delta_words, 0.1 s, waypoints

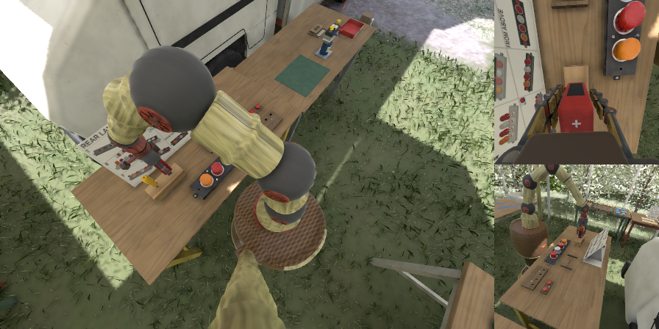R -380 745 300, 1 100 0, 77 0 -64, 58. Base. Camera 896, 0 92 39, 100 0 0

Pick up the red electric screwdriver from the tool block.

R left 1 close 40 B501500500
